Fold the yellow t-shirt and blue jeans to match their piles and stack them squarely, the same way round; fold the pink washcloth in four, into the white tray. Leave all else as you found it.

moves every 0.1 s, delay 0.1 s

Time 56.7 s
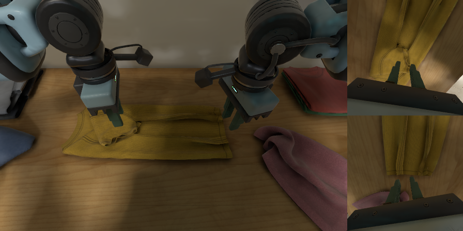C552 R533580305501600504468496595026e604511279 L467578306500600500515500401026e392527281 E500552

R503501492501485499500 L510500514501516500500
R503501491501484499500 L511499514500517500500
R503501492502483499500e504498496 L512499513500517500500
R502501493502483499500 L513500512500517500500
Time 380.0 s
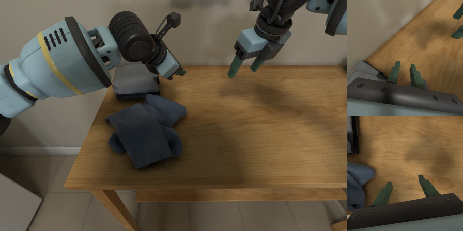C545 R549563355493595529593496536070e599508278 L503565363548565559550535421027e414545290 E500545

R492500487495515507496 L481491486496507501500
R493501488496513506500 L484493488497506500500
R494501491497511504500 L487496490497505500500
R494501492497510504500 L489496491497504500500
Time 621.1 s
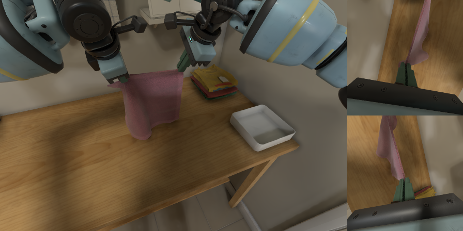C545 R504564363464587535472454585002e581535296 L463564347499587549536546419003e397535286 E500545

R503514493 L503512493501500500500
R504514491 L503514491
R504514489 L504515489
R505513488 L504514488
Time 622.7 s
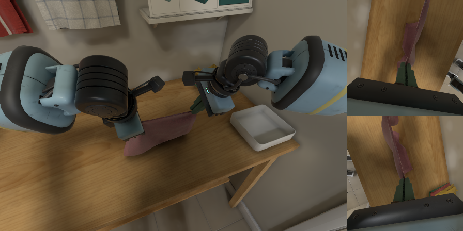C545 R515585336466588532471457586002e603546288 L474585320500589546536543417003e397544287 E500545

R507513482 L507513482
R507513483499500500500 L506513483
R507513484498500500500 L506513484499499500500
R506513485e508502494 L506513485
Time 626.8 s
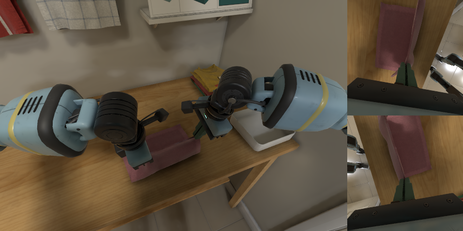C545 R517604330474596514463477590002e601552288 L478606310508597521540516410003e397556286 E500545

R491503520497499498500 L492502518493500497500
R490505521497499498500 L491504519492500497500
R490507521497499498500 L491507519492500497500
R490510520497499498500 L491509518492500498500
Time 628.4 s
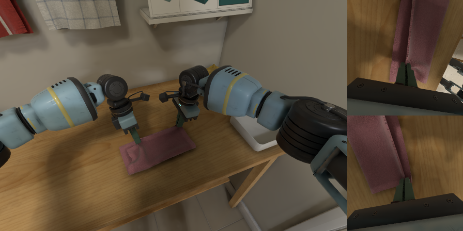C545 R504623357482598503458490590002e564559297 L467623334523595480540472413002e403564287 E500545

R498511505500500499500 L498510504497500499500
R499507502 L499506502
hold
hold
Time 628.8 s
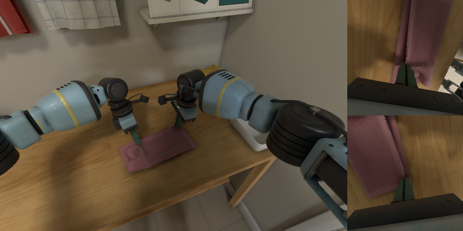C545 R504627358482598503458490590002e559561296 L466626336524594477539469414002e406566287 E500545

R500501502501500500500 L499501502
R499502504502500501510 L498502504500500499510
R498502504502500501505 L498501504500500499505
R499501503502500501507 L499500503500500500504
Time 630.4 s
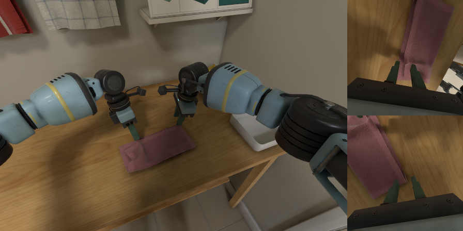C545 R503619360480598508479487597033e563558297 L464620339522596482546474415029e404563288 E500545

R501494500497514500500 L499495500502497501500
R501496499497512500500 L499497500502497501503
R501497499497511500500 L499498500501497502500
R501496499498511500500 L499497500501497502500
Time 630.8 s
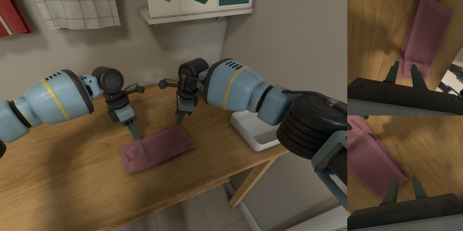C545 R504616360481598508499492600036e563556297 L464618339520597486550477417032e402561287 E500545

R502497498498511500500 L499498500501496501500
R502497498497512500500 L498499499501496501500
R501497498497512500500 L499499498501496502500
R501496497497512501503 L498498499501496502503
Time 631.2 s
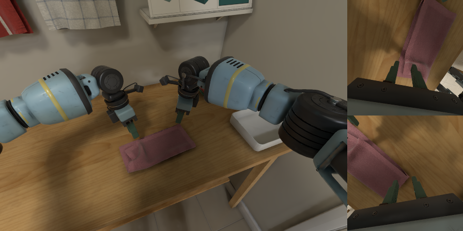C545 R504615359482598507517496599036e564555297 L463617339519598489556480419032e401560287 E500545

R502497497497511501500 L498498499501496502500
R502497497497511500500 L498499498501496502500
R502497496497512500500 L498499498501496502500
R502498496498512500500 L497499498501496502500
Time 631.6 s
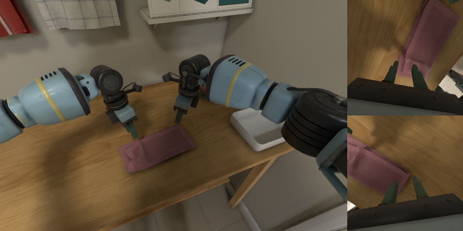C545 R505613358483598506534500594039e565555297 L462616338516598492561483423035e400560287 E500545

R503498496498511500500 L497499497501496502500
R503498496497511500500 L497499497501497502500
R502498495497511500500 L497499498501497502500
R502498495497511500503 L497499497501496502500
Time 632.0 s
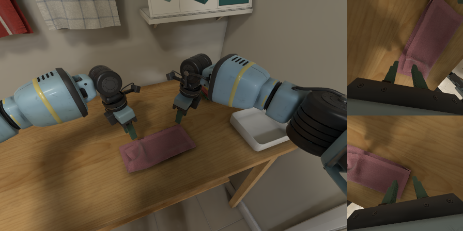C545 R506613356484598506550503587039e567554297 L461616337514599494566486426035e398559286 E500545

R503498495497511500500 L497499497501496502500
R503498495498511500500 L497499497501496501503
R502498495498510500500 L497500496501496501500
R502499495497510500500 L497500496501497502500
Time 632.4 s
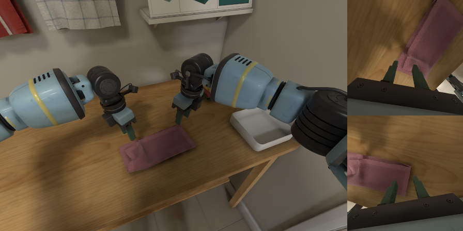C545 R507612354484599505564506577042e570554297 L459615335512599497571489430038e396559285 E500545

R502499495497510501500 L497500497501497502500
R503499495498509501500 L497499497501497502500
R503499495498509500500 L497499496501497501500
R503499495498510500500 L497500496501496501500
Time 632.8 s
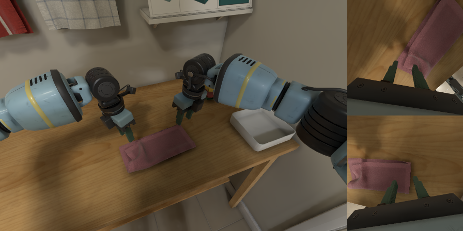C545 R508611352484599503574510567042e572554297 L458615334509600499574492433038e395558284 E500545

R503499493497512500500 L496500495501496502500
R504499492496514500503 L495500494501495503500
R504500492496514500500 L495500494501495502500
R504500493497512500500 L496500495501496502500
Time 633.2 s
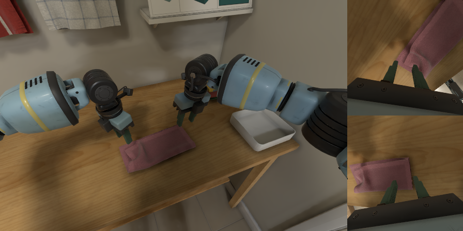C545 R510611349485599502585512551045e575554297 L456615332506600501579496438038e393558283 E500545

R502500496 L498500497
R501500499
R500500500500500500500
R500500500
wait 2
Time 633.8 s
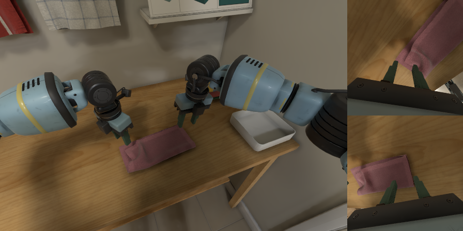C545 R511611347485599501589513543045e577554296 L456615331505600502580497440038e391558282 E500545

L500504499
L500508497499500500497
L500511496498500500500e501501500
L500512496498500500500
L500512496498500500500
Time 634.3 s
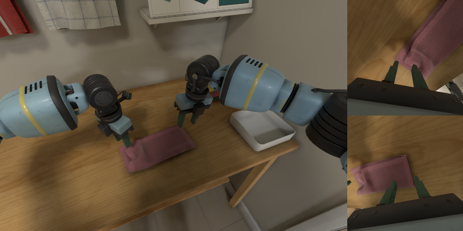C545 R511611347485599501589513543045e577554296 L456618330505600500580496440035e392559282 E500545

L500514496498500500497
L501512498498500501500
L501512498
L501511499
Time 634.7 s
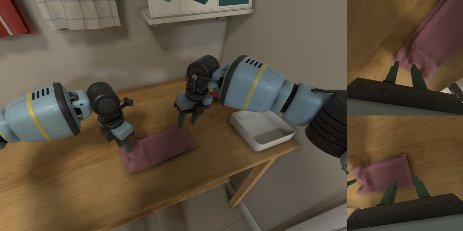C545 R511611347485599501589513543045e577554296 L456624328504600497580495441032e393561282 E500545

L501509499
L501507500
L500506500500500500493
hold
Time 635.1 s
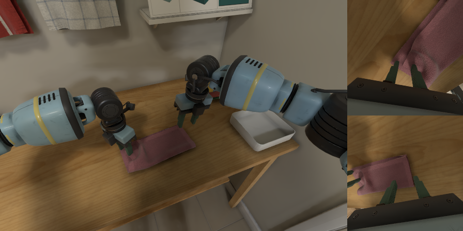C545 R511611347485599501589513543045e577554296 L456628328504600497580495440032e393563282 E500545

L499501500
L499501500500500500493
hold
L499500501
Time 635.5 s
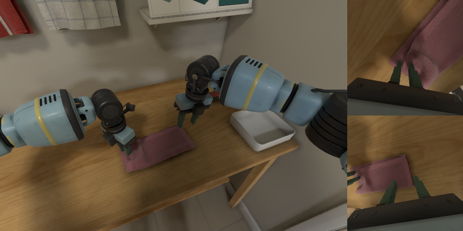C545 R511611347485599501589513543045e577554296 L456629328504600497580495440019e393564282 E500545

hold
hold
L500500500500500500493
hold
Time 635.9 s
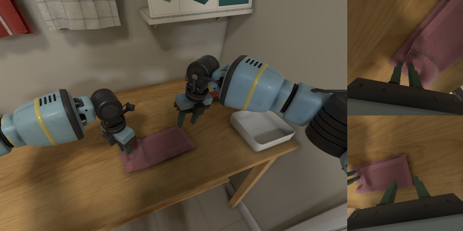C545 R511611347485599501589513543045e577554296 L456629328504600497580495440019e393564282 E500545

hold
hold
L500501500500500500496
L499501501
L499501501500500500495
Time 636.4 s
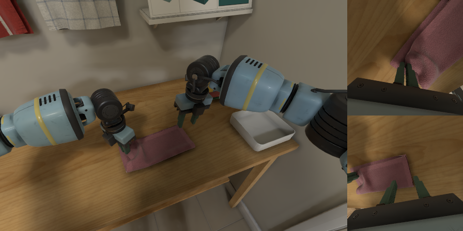C545 R511611347485599501589513543045e577554296 L456629328504600497580495440006e393564282 E500545

L499500500
L499500500
hold
hold
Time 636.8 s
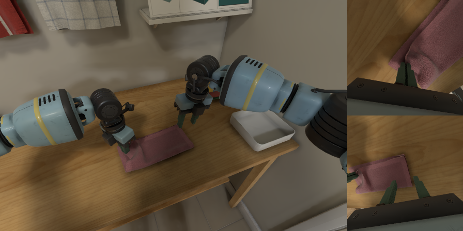C545 R511611347485599501589513543045e577554296 L455628328504600497580495440003e393564282 E500545

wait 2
L499498501
L499496501
L498494502
L498493502
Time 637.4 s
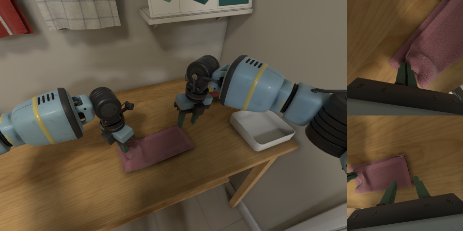C545 R511611347485599501589513543045e577554296 L455627329504600497580495440003e393563282 E500545

L498493501
L499494501
hold
hold
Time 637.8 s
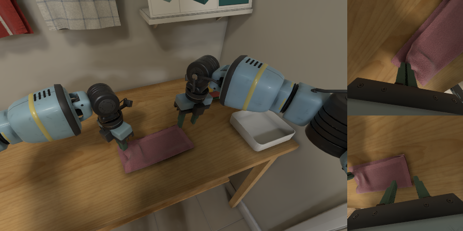C545 R511611347485599501589513543045e577554296 L454625329504600497580495440003e392562282 E500545

L500500500
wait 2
L499498501499500499500
L497496502498500498500
L496496502498500497500
L496497502498500496500
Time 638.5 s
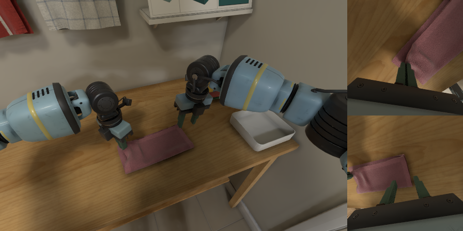C545 R511611347485599501589513543045e577554296 L454624330505600496580493441003e392562282 E500545

L496498503497500496500
L496499503497500496500
L496501503497500496500
L496503503496500495500
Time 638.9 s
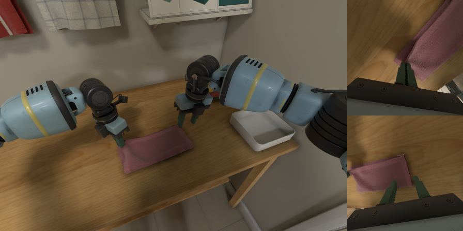C545 R511611347485599501589513543045e577554296 L452623331511599492579486441003e391562281 E500545

L496506503496500494500
L496508503496500494500
L496508502497500495500
L498507502497500497500
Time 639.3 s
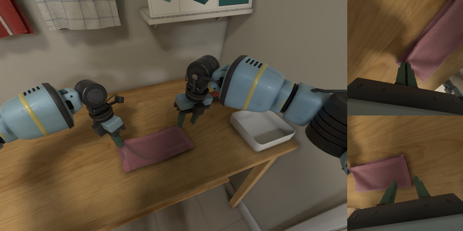C545 R511611347485599501589513543045e577554296 L450625332519597486578476442003e391564280 E500545

L499504501
L500501500500500499500
hold
hold
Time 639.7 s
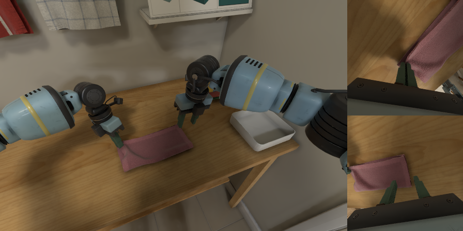C545 R511611347485599501589513543045e577554296 L450627332522596484577473443003e391565280 E500545

hold
R500501500 L499500499
L497501499499500500510
R500501500 L497501499499500500505
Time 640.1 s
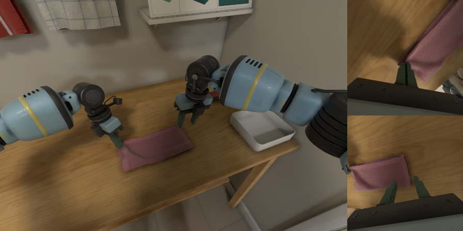C545 R511611347485599501589513543045e577554296 L449627332522596484577473443003e390565280 E500545

R500502500 L499500499500500500512
L499500499
R500502500 L499499500500500500511
R499502500500500499500 L499499501
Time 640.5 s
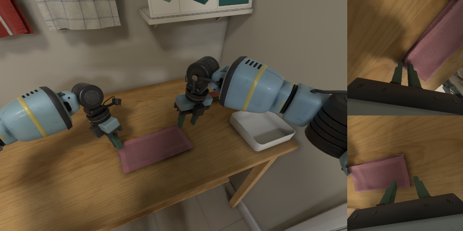C545 R511612347485599501589513543045e577555296 L448627332522596484577472443021e390565279 E500545

L499498501
R500501500 L498497502501500501500
R500502500 L498495503501500502503
R500503500499500500500 L498494503501500502500e499492502
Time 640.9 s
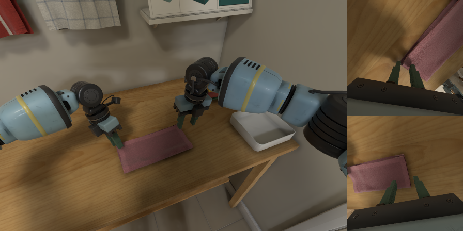C545 R511613347486599501589512543045e576555296 L448626333521596484577473442027e390565279 E500545

R500502500499500499500 L498493503502500502500
R500502500 L497491502502500503500
R499502500 L497490501502500503504
R500503500 L496489500502500503500
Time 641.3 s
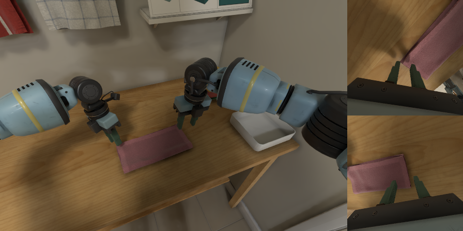C545 R510613347486599500589512543045e575555296 L447622334518598487578478442031e390562280 E500545

R500502500 L496488499503499503500
R500502500500500499500 L494487498504498503500
R499502500 L492487496505498502505
R499502500 L487485492506497501500
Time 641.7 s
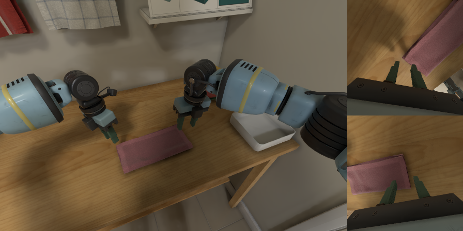C545 R510614347487599500589511543045e575556296 L444617333513599492580485442036e387559279 E500545

R500503500 L483485488507497501500
L478485485507497502500
R500502500499500499497 L475485482506496502503
R500502500 L472484479506496501500
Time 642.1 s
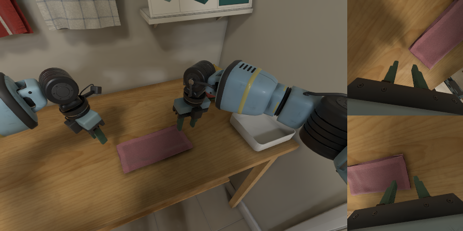C545 R510615347487599500590511543045e574556296 L436610327511599503583492445039e377556271 E500545

R499502500 L469484477506497501500
R500502500 L468485476506497502500
R500502500 L468486475505497502504
R500502500 L469486476505497501500
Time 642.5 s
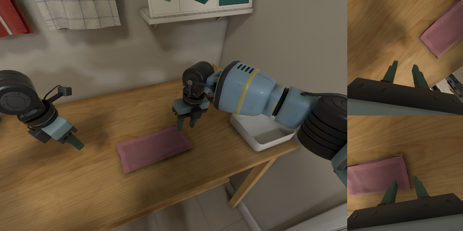C545 R510616347488599499590511543042e573556297 L423603317509599514586499449043e365552256 E500545

R500501500500500499500 L471487477504498501500
R500501500 L474489479503498501500
R500501500 L478491482503498501500
R500501500 L487495489
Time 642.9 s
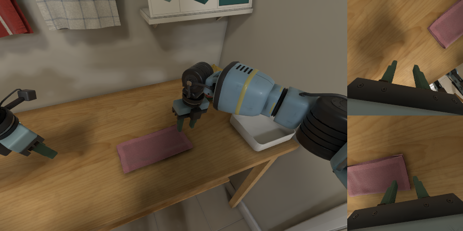C545 R510617347489599499590510543042e573556297 L411598307507598520588504452043e357548239 E500545

hold
hold
hold
R499503500
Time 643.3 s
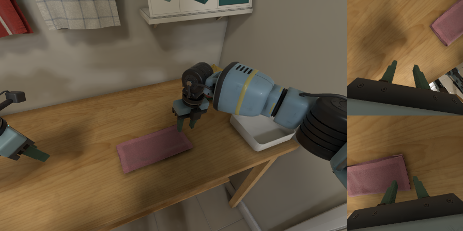C545 R510617347489599499590510543042e573556296 L408597305506598521588504453043e356547234 E500545

R498507499499500499500
R498510499499500498500
R498511499499500498500
R499511499499500498500
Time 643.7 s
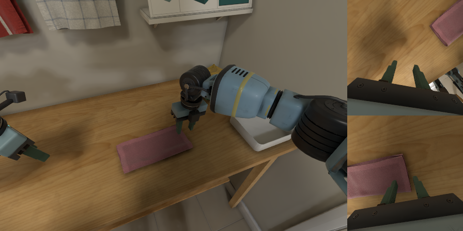C545 R509620347491600498590509543042e571558297 L409597305506598521588504453043e356547234 E500545

R500511499499500498500
R499511500
R499511500500500499500
R500511500
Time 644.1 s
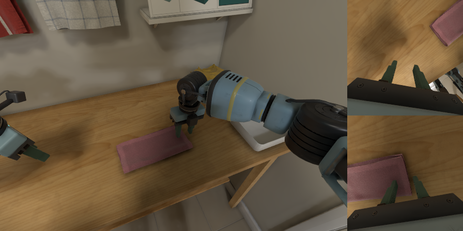C545 R509625347493600497590507543042e568560296 L409597305506598521588504453043e356547234 E500545

R500510500
R500507500
R500505500500500500492
R498504500
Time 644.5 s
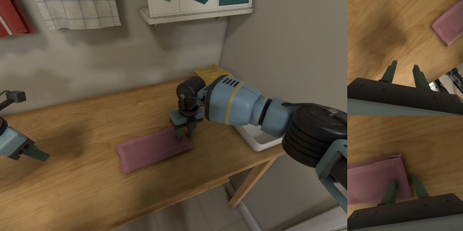C545 R509629347494600497590507543042e567562296 L409597305506598521588504453043e356547234 E500545

R497502499500500500486
R497502498
R498503498500500500492
R496503498
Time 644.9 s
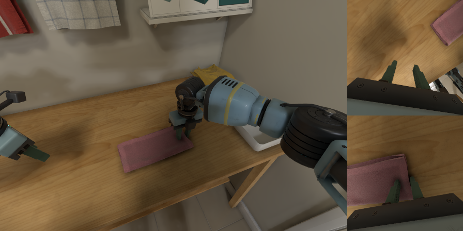C545 R508629346493600497590507543021e567562296 L409597306506598521588504453043e356547234 E500545

R497503498500500499493
R496503498
R497503498500500500496
R497503498
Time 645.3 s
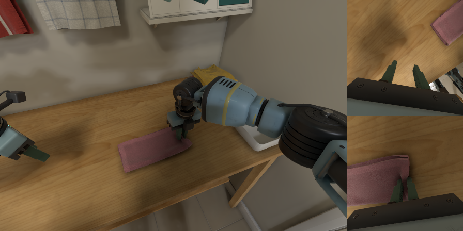C545 R506629346493600497590507543010e566562296 L409597306506598521588504453043e356547234 E500545

R497503498
R497503498499500499495
R498503499499500499495
R499503499500500500500
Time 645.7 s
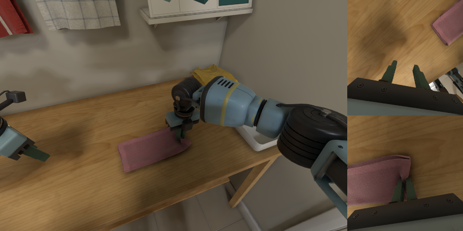C545 R505629345494600497590507543008e565562296 L408597306506598521588504453043e356547234 E500545

hold
hold
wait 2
R502500500
R504497501
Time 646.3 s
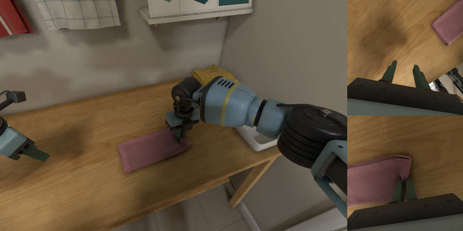C545 R505629345493600497590507543008e565562296 L409597306506598521588504453043e356547234 E500545

R507495503
R509493504
R510493505
R511495505
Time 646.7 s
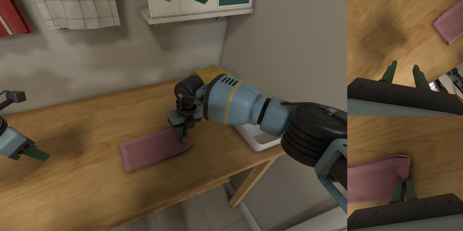C545 R508627346493600497590507543008e567561296 L409597305506598521588504453043e356547234 E500545

R513497506
R514498506
R515498507500500501500
R516498507
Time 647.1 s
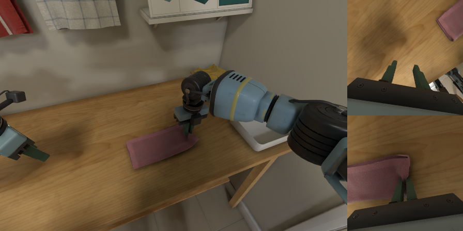C545 R513625349493600497590507543008e570560296 L409597305506598521588504453043e356547234 E500545

R518499508499500501500
R518499508
R517499508
R517499508
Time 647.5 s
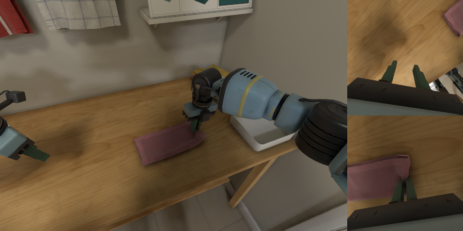C545 R521625352492600496590509543008e574560296 L408597305506598521588504453043e356547234 E500545

R517499508500500501500
R516500507
R514500506
R511500505
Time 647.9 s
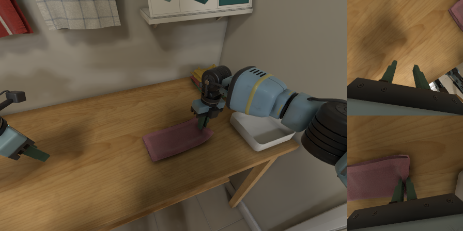C545 R528624355491599496590510543008e577559295 L408597305506598521588504453043e356547234 E500545

R507500503
hold
hold
hold
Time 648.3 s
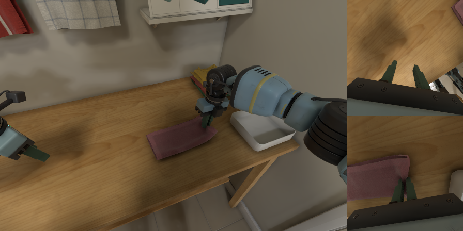C545 R531624357491599496590510543008e578559295 L408597305506598521588504453043e356547234 E500545

R498495500
R497491499501500499500
R496488498502500499500
R496487497e504490501
R495485497502500499500
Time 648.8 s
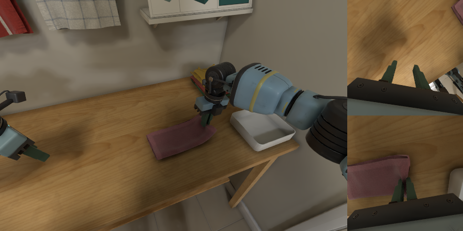C545 R530621356492600497590509543008e579558295 L409597305506598521588504453043e356547234 E500545

R493486497502500499500
R491486496502500499500
R490486496502500498500
R489486495502500498500
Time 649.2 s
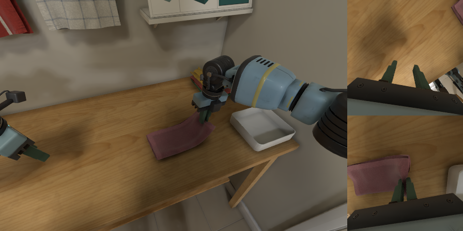C545 R527615355493600500590507543008e580553296 L409597305506598521588504453043e356547234 E500545

R488487494503500498500
R486489494504500497500
R484489493504501496500
R481489492504501494500
